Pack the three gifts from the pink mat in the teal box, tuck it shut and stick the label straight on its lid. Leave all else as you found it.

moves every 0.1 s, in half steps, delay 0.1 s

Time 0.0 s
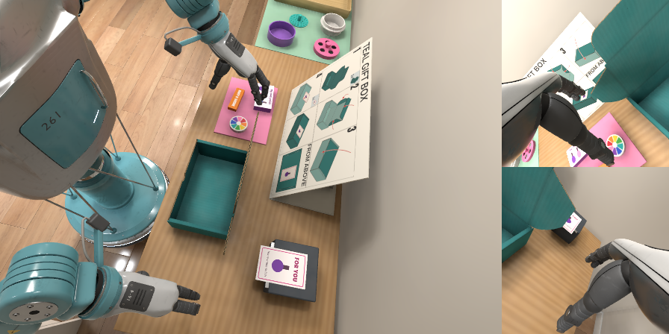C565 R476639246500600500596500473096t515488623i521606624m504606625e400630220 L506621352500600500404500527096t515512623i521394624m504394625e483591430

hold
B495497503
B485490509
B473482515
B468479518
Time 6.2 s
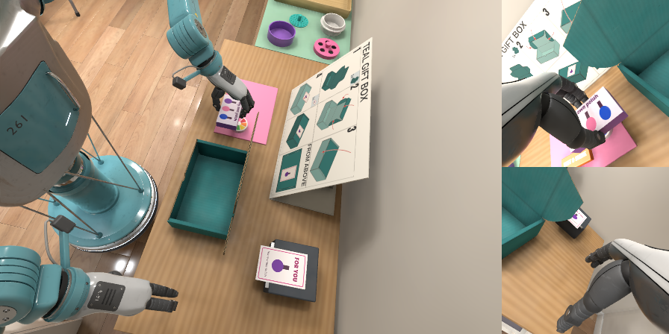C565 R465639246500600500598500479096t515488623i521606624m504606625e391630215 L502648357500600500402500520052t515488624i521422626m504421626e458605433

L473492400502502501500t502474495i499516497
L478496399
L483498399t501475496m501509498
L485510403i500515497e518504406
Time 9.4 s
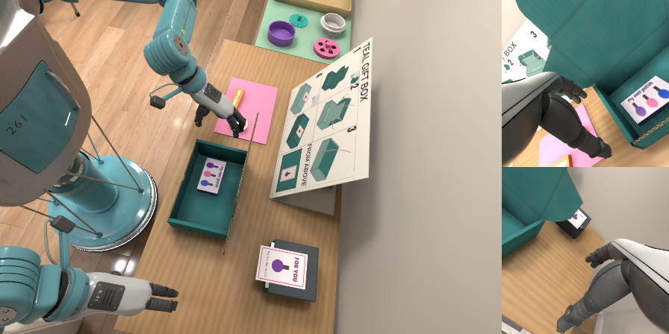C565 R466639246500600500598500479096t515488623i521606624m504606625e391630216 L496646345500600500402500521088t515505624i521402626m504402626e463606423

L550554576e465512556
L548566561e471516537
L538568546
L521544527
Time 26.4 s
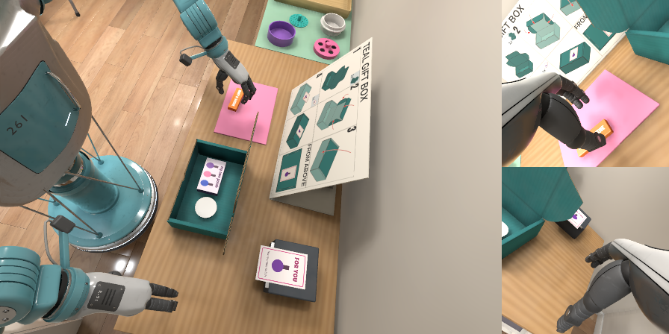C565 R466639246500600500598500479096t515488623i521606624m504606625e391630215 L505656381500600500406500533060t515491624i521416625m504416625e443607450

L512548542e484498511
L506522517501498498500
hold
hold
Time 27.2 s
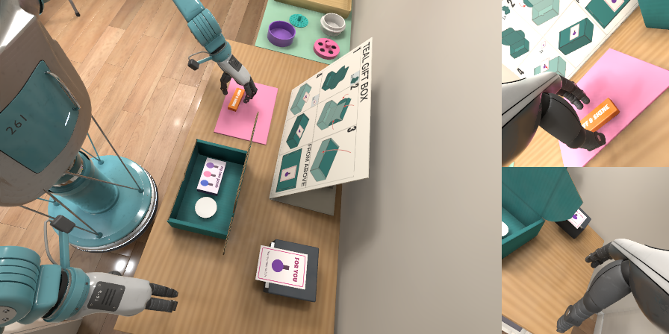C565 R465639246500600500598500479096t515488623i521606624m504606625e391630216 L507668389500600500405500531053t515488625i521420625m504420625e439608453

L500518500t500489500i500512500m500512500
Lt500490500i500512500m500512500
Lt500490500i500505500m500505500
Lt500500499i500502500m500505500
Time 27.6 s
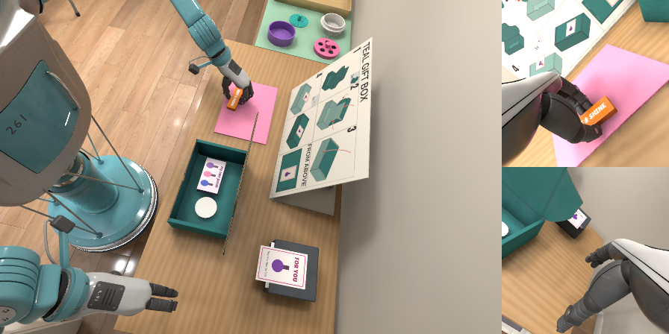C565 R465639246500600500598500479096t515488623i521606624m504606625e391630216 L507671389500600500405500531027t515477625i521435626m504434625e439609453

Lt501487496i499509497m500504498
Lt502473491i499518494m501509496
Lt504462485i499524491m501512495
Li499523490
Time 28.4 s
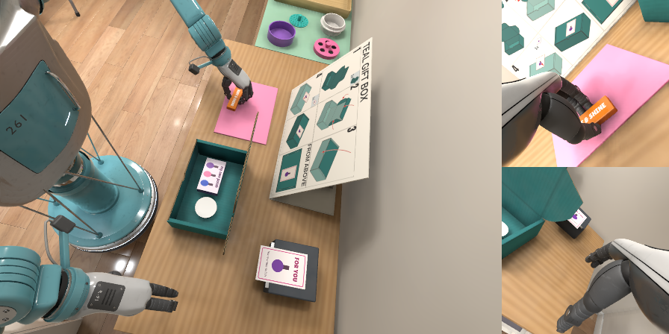C565 R466639246500600500598500479096t515488623i521606624m504606625e391630216 L507671389500600500405500531024t516475624i522436625m504436625e439609453

L499472497t503468488i498521492m500511495
L497448489t503470489i499520493m501510496
L492442463500498500500t502471490i500519493
L484448433499494502500t502472490
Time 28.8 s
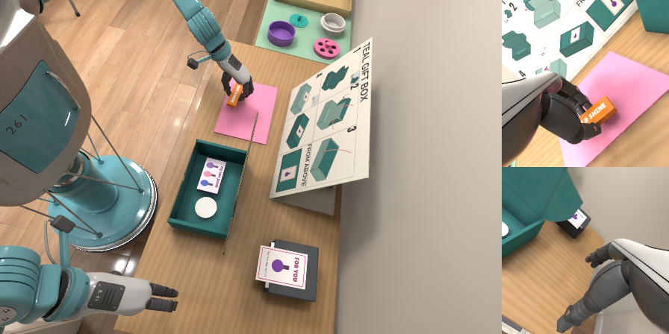C565 R465639246500600500598500479096t515488623i521606624m504606625e391630216 L507664387500600500405500531024t516475624i522436625m504436625e439608453

L478456411502492501500t502473491i499518494
L476460402502492501500m500509496e557510443
L476462402500492500500i499517494e560508433
L477466401500492500500t502474492e558508425
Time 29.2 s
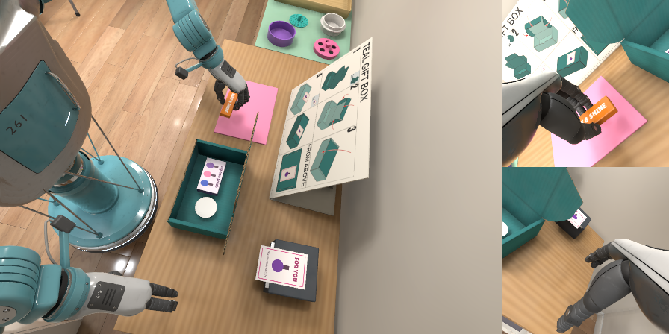C565 R466639246500600500598500478096t515488623i521606624m504606625e391630216 L502654368500600500403500525024t515475624i522436626m505435625e449609444

L477472398500494500500i498517494e555508414
L478476396500496500500e552506408
L480484396e546508402
L484492393500498500500t503472490i499518493e538506397
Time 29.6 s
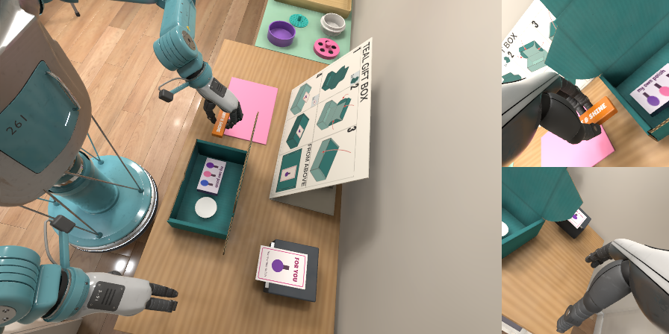C565 R465639246500600500598500479096t515488623i521606624m504606625e391630216 L497648347500600500402500521024t515475624i522436626m505435625e460611427

L484494393t503471490i499519493m500510496
L485500396t503470489
L489524412t504469489i498520492m500511496
L493550433
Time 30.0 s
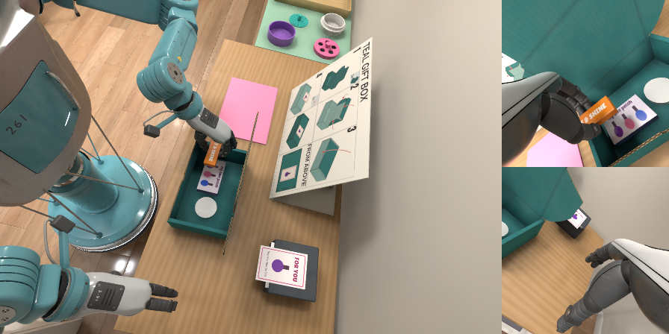C565 R465639246500600500598500478096t515488623i521606624m504606625e391630216 L494648324500600500402500520024t515475624i522436625m505435625e467612404

L498566464
L501570487e490528494
L501558498
L502540501
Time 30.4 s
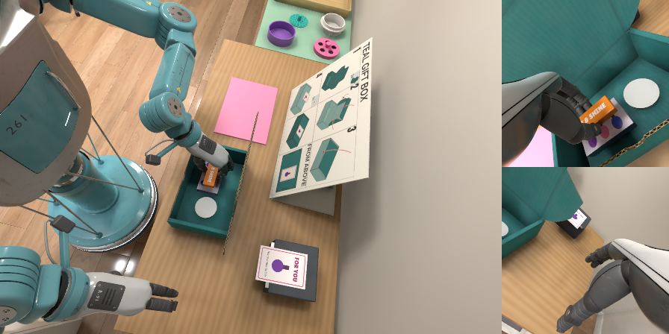C565 R466639246500600500598500479096t515488623i521606624m504606625e391630216 L494662317500600500402500520024t516475624i521436625m504436625e465618396

L500520500t503470490i499519493m500510497
hold
hold
L499500502t502471490i500518493m500509496
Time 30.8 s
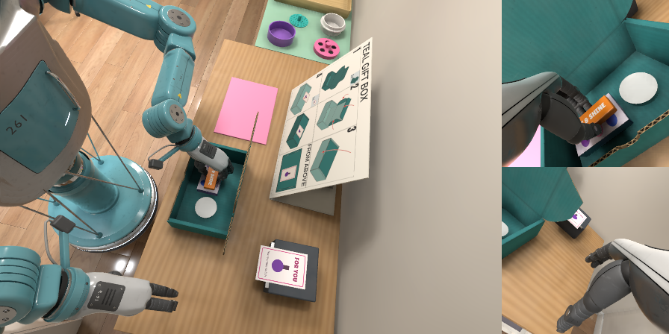C565 R466639246500600500598500479096t515488623i521606624m504606625e391630216 L494666317500600500402500520024t516475624i520436625m504436626e464620396

R502500501500498500500t500502501i500498501m500497500 Lt502478494i500514495m500507497
R509498505500484496500t500508501i500492501m500492500 L500502500t500493499i500505499m500502499
R514494511500470493500t500511501i500489501m500488500 Lt500501500i500499500m500499500
R516494512501464491500t500512500i500487500m500488500 Lt500501500
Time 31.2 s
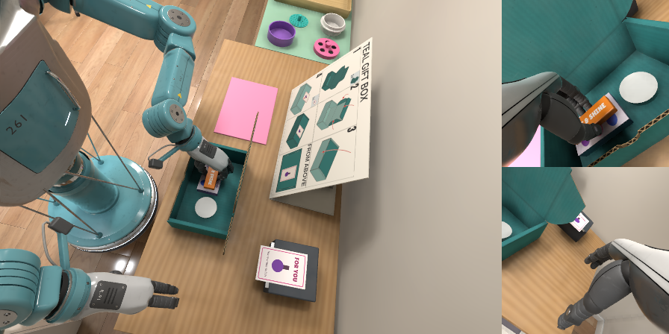C565 R467639247502600500599498486092t515493624i521600626m504601625e391630215 L494666318500600500402500520026t516477625i520436625m504436625e464620396

R518494513501462491500t500512500i500489500m500488500 Lt500501500i500498500m500498500
R518494513501462491500t500512500i500489500m500488500 L500498500t500501500i500498500m500498500
R519492511501462491500t500506500i500497500m500498500 L500492500t500504500i500494500m500493500
R519494511502462492500t501517499i500490499m500495499 L497464501500502500500t500508500i500489500m500489500
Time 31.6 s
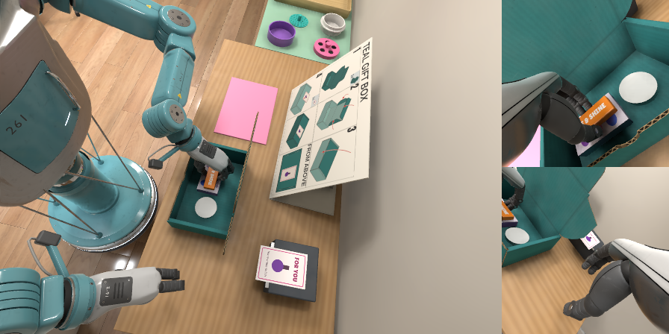C565 R471637249508600501599492514062t515508624i521585626m504586625e389629215 L493666318500600500402500520030t516478625i520433626m504433626e464620396

R519494511502462492500t500503500i500497500m500496500 L492436505498506499500t500511500i500486500m501486500
R518494513501462491500t500510500i500492500m500494500 L491422511498522496500t500507500
R518494513501462491500t499495500i500502500m500498500 L493424519498538492500i501495500e511458553
R518494513501462491500i500502500 L496440523496548491500
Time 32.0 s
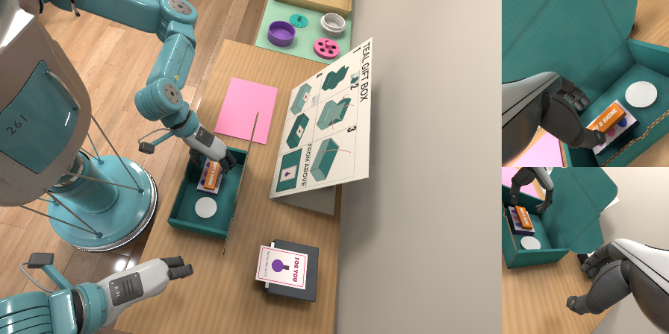C565 R475636252513599505590486541047t515517624i521579625m504581625e391629215 L492652319502600499405502531054t516488625i520419626m504419626e466616399

R519494511501462491500m500501500 L498458522494552490500
R519494511501462491500 L500468523494552490500
R519494511501462491500 L502474524494554490500
R519494511501462491500 L503478523493554491500
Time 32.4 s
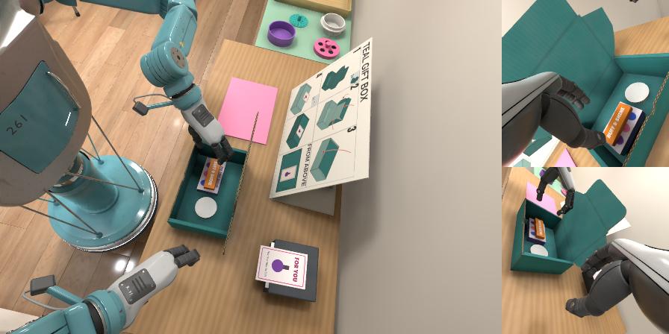C565 R479635255517598510574481565055t515512624i521582625m504582625e395629216 L492643324509599493424511564055t516488625i521419626m505418626e465610414

R519496511501462491500 L505480524495554492500
R519496511501462491500 L511480525496554491500
R519494511500462493500 L515480525494554490500
R519494511500462493500 L519480527494552490500
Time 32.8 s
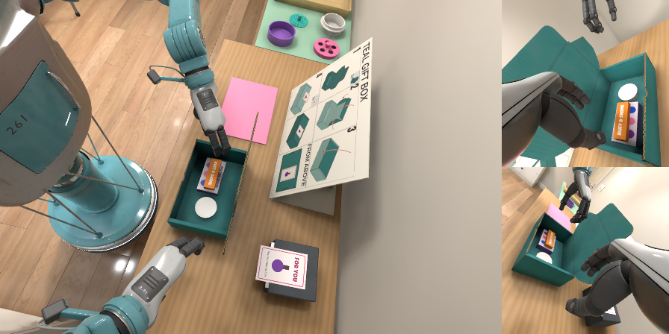C565 R483633257520597516551476582055t515512624i521582625m504582625e402628219 L494639329511598486456518588055t516488625i521419626m505418626e462607426

R519494511501462491500 L522482529494552490500
R519494511501464491500 L526486527494554490500
R521494512501464491500 L530486527494554490500
R521494512501462491500 L532488528494554490500
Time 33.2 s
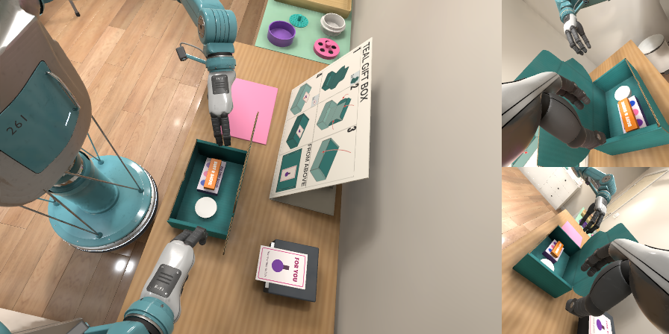C565 R487632260520595522525473593055t515512624i521582625m504582625e411625224 L499635334511597477494524597055t516488625i521419626m505418626e460605430

R521494512500462493500 L534488529494556490500
R519494511500462493500 L534488529494556490500
R520494509501462491500 L537488529494554490500e523490449
R521494512501462491500 L537488529495554488500e529476438
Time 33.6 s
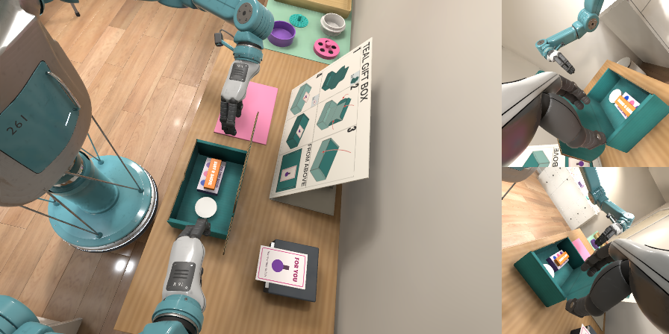C565 R492631263519594528496472596055t515512624i521582625m504582625e421619230 L506632340507595468534528590055t516488625i521419626m505418626e463607424

R519494511500466493500 L533488526495550488500
R512496507499478495500 L520492517498532492500
hold
L500500500503502499500
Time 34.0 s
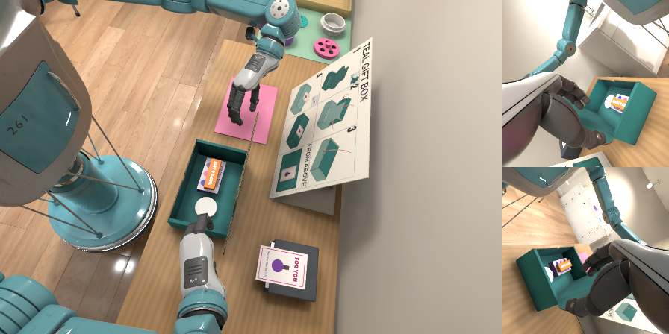C565 R495630265517593532475472593055t515512624i521582625m504582625e430611236 L512630344503593463560528575055t516488625i521419626m505418626e467603412

hold
hold
hold
hold
R523500500 L522500494
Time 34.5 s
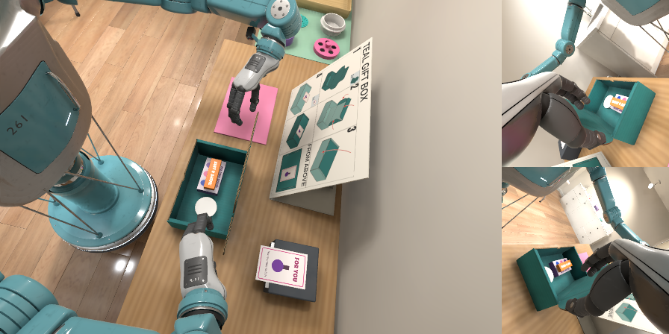C565 R495630265517593532475473593055t515512624i521582625m504582625e430611236 L512630344503593464560527575055t516488625i521419626m505418626e468602411

R543502502 L540500487
R542502515500502500500 L532502470
R528500531500504500500 L513502459500496500500
R515498537501510498500 L498500460498488499500
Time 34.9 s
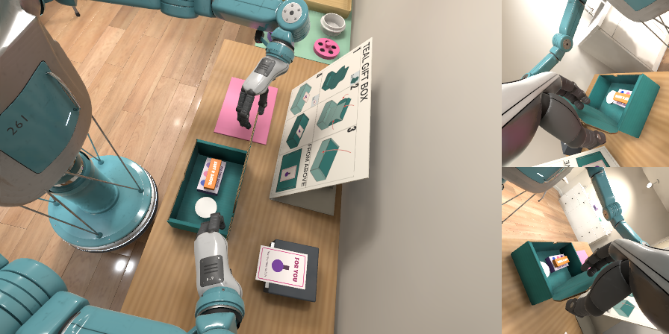C565 R501630266517593532476472593055t515512624i521582625m504582625e436604242 L517630341503593464560528575055t516488625i521419626m505418626e470599402

R506498534504518498500 L490498469496480500500
R495500520508528498500 L489498484492472502500
R488498509510534499500 L487496495490466501500e480528577
R487498506510536499500 L486498501490464501500t500499500m499500500
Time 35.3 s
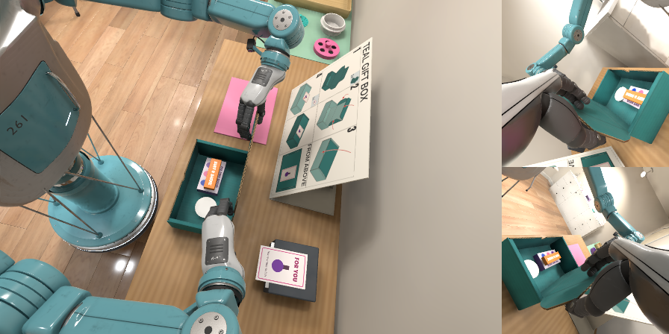C565 R503630273522592532487470595055t515511624i521582625m504582625e433612241 L516630335507592462549530582056t515489625i521419626m505418626e468603407

R487498506511536497500 L484498500489464503500
R488498509511536497500t502501501 L486498496489464503500t500499499
R489498510511536497500 L487498495490464501500t501498499m499500499
R489498514508536498500t503502501 L486498492490464501500
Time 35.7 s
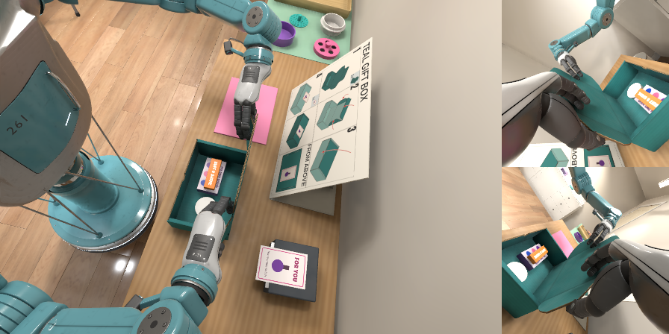C565 R501629274532590531512464592056t513510624i521582625m505582625e422624234 L513629334517590459526536590056t514489624i521419626m505418626e463608421

R489500519506536501500t503503500 L484496488495464501500t502498500
R491500527501532503500 L482498480501468503500t503498500e493478524
R491500534494524506500t502504500i500497500m500499500 L480498472508476502500m499498501
R492502537486506508500t501510500i500493500m500497500 L479500469515494502500t503496501
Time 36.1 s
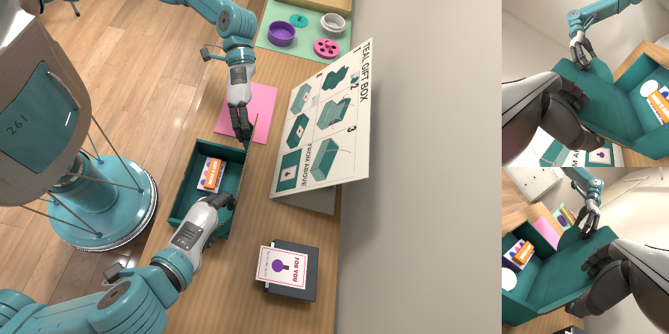C565 R499629277539589525535461585057t514510625i521582625m504582625e415631232 L510629332526589462502539592057t514490624i521419626m504419624e460607429

R493504535479486508500t501514499i500491499m500496499 L481502470522512502500
R493506528477474507500t501502500i500503500m500501500 L483506478524524498500t502494501m501500500
R492508518480472507500 L484510488522528499500t502494500
R492506509488482505500t501496500 L489508496513520501500
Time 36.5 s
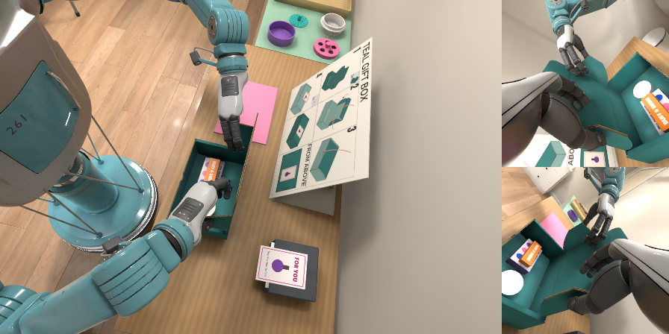C565 R497630284533593514532475591047t515515625i521575625m504579625e419628233 L506630327525593474506525597057t515490625i521419626m503418625e464602423

L495502497t501495500
R500500500499498502500 L499500497
hold
Rt501503499
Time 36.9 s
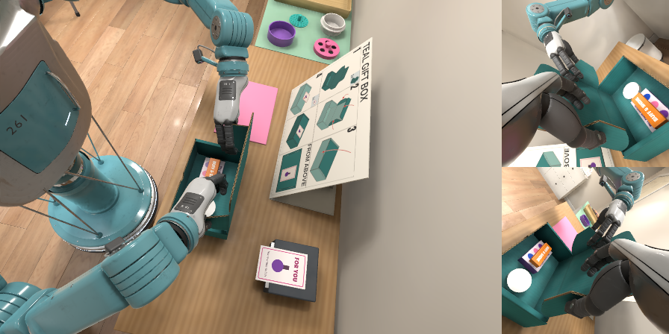C565 R496630285530595511525480595057t515509624i521581625m504581625e422625234 L505631326523595477515520597055t516488625i521419626m504418625e465602421

Rt501502500i500497500m500498500 Lt499498500i500503500m500503500
Rt500502500i500495500m500495500 Lt499500500i500505500m500505500
Ri500495500 Lm500505500
Rt500502500i500495500m500495500 Lt499500500i500505500m500505500
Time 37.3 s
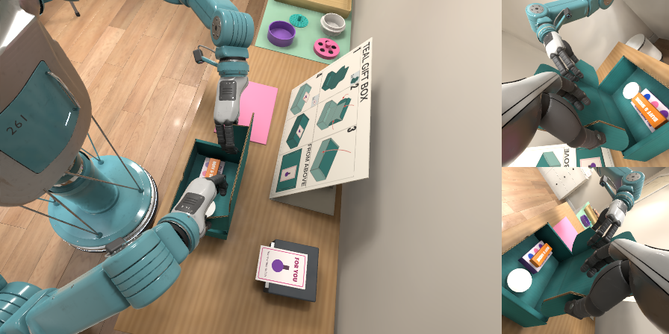C565 R496630285530595511525481595054t515509624i521578625m504578625e422625234 L505630326523595477515520597053t516489625i521422626m504421625e465602420

Rt500501500i500495500m500495500 Lt499500500i500506500m500505500
Ri500495500 Li500506500m500505500
Ri500495500m500496500 Li500506500m500505500
Ri500495500m500496500 Lt500500499i500506500m500505500
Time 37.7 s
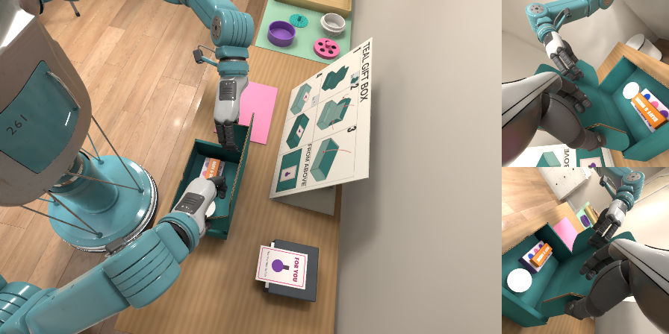C565 R496630285530595511525481595050t514508624i521572625m504573625e422625234 L505630326523595477515520597048t515491625i521429626m504427625e465602420

Ri500495500m500496500 Li500506500m500505500
Ri500495500m500496500 Lt500499500i500506500m500505500
Ri500495500m500496500 Li500506500m500505500
Ri500495500m500496500 Li500507500m500505500
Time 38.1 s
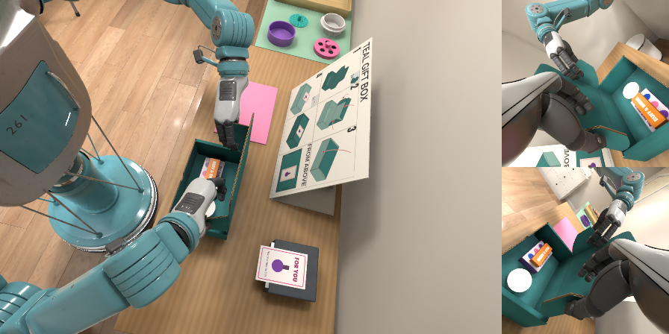C565 R496630285530595511525481595044t514507624i521566625m504568625e422625234 L505631326523595477515520597044t514493624i521436626m504433625e465602420

Ri500495500m500496500 Lt501498500i500507500m500505500
Ri500495500m500496500 Li500507499m500505500
Ri500494500m500496500 Li500507499m500505500
Ri500494500m500496500 Li500506500m500505500
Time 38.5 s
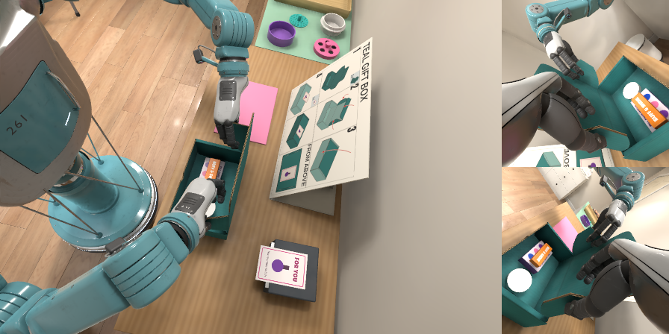C565 R496630285530595511525481595039t514507624i521560626m504563625e422625234 L505630326523595477515520597036t514493624i521445625m504440625e465602420

Ri500494500m500496500 Lm500505500
Ri500494499m500495500 Lm500505500
Rm500495500 Lm500505500
Ri500497500m500495500 Lt501490500i499505498m500501499
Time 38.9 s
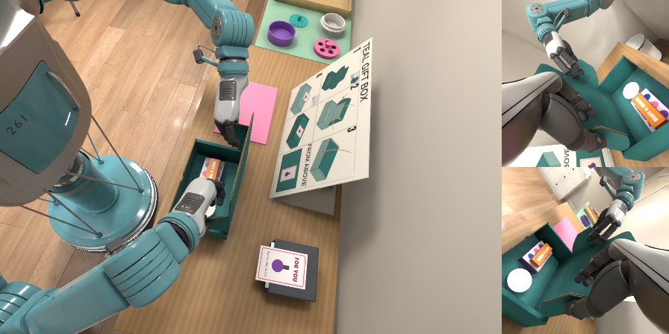C565 R496630285530595511525481595032t514507624i521552625m504558625e422625234 L505630326523595477515520597031t515493624i521449626m504446626e465602420

Rm500495500 Lt501478498i499512495m500503497
Rm500495500 Lt502466494i498518491m500506495
Rt501515500i499495498m500499499 Lt503461490i497520489m500509495
Rt502528497i499487494m500496497 Lt503472491i498513493
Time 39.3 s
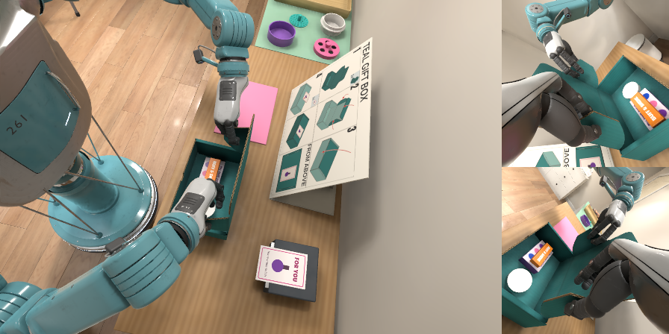C565 R496630285530595511525481595029t514507624i521550626m504552625e422625234 L505631326523595477515520597004t515475623i520461621m504451622e465602421

Rt503540491i498481489m500493495 Lt503471490i498516490m501509498
Rt503536489i498483490m500492495 Lt503471489i497517489m501509499
R501500503t503531489i498486492m501490497 Lt504469488i497518488
Ri497482490m501492498 Lt504467487
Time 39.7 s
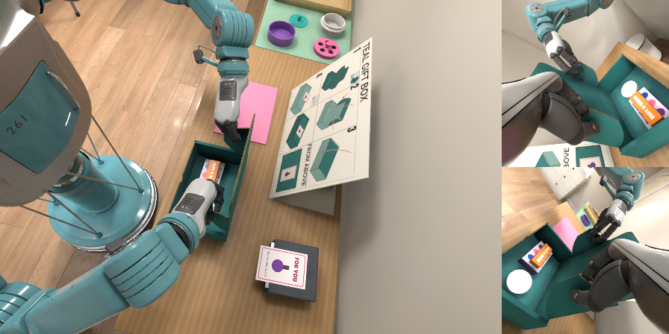C565 R496631284530595511525481595000t516528623i520541621m504544620e422625234 L505631326523595478515519597000t515473623i520461621m504459621e465602421

Rm501493499 Li497517489
Rt503531487i497480487m501494498
Rt503534486i497481488
Li497518488m501506496
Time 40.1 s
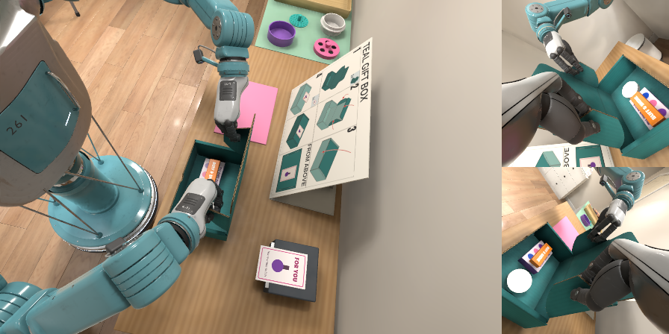C565 R496631284530595511526481595000t516528623i520540622m505540621e422625234 L505631326523595478515519597000t516472623i520460622m505459622e465602421

hold
hold
R481508505497500485500 L483508502497500485500
R464518506496500472500m501494496 L465518507494500471500
R455524506494500466500 L455524509493500465500
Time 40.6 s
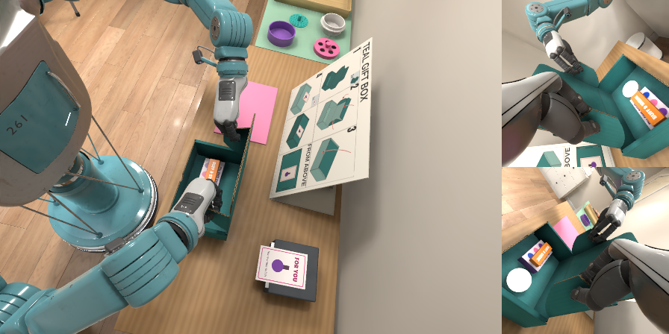C565 R495631285534594510525481595000t516528623i520541622m505540622e420627233 L504631326527594477515519597000t516472623i520460622m505459622e464602422

R458526505494500466500 L458526508492502467500
R460530504494500466500 L463530508493502468500e474518540
R463534504494500466500 L464536506493500468500e472524535
R466538506494500466500 L466538506492500467500
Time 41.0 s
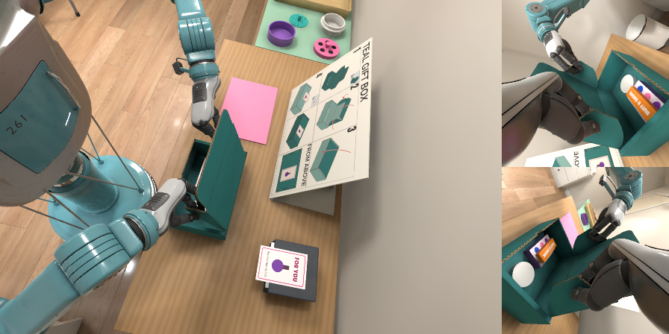C565 R487636285556583506520480596000t515528623i520541622m504541622e405636228 L496636328549583472521520596000t515472623i520460622m505459622e459606432

R471540506494500466500 L471540506492502467500m501507495
R475544506493498468500m501492495 L474544505494502466500
R478546506492498467500 L477546503494500466500
R482546503493500465500 L482548503492500467500
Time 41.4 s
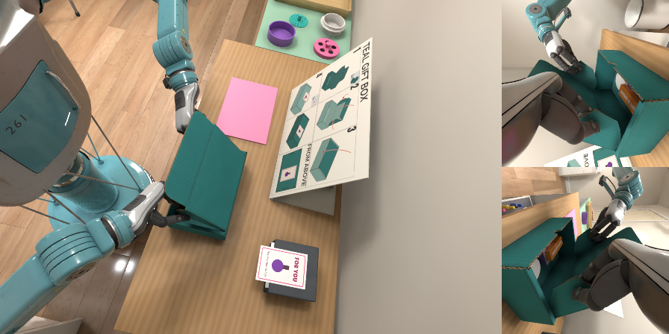C565 R481643287574567502515480597000t514528623i520540622m505541622e389644227 L490643330568566468526519595000t515472623i520460622m505460621e452615438

R486542504494500471500 L486544504492500470500
R496518500499500490500 L496518502499500490500
R504490498503500511500t506533487m501491494 L506490501503500511500
R510474494504500521500 L513476501504500521500
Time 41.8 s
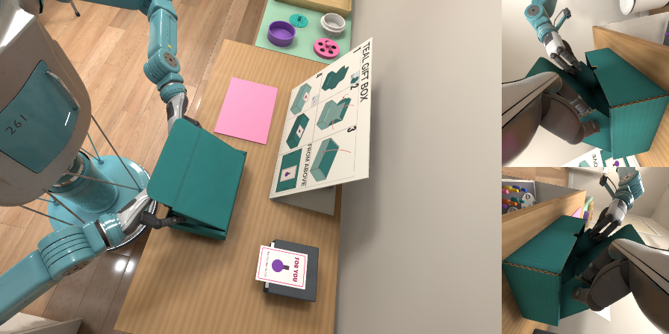C565 R478650287586552499512482598000t514528623i520540622m505541622e378648227 L488649330578552465530518594000t515472623i520460622m505459621e444626440

R513472494505500524500 L515474502505500524500
R515472495506500525500 L516474500506500525500
R515474495506500522500 L516476500505500524500
R509484496504500514500 L512486500503500515500
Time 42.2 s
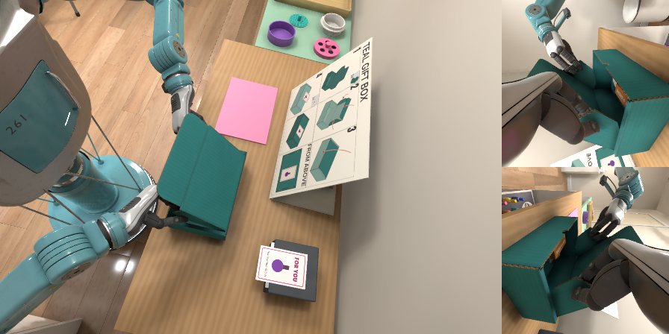C565 R480644286576565501515481597000t514529623i520540622m505542622e387644226 L490644330569564468527519595000t515472623i520460622m505459621e450616439

Ri497483489m501489492 L504496500t505469488m501509495
hold
hold
Re501484482
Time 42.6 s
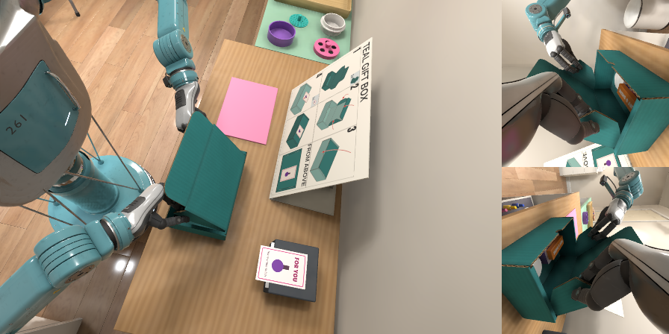C565 R481642285572569502516481597000t514529623i520540622m505542622e391642226 L491642331565569469525519595000t514472623i520460621m505458622e452612438

Re503458463 Li497517489m501510493
Re505442452
Re506436455
Re507436460
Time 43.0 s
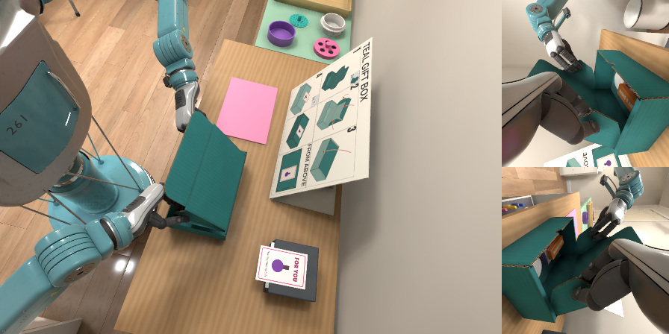C565 R481642285572569502516481597000t514528623i520540622m505542622e391635219 L491642330565569469525519595000t514472623i520460621m505459622e452613438

Rt507532487m501488491e508438467
R500500500502498501500e507442472
Re509444477
Re509446480
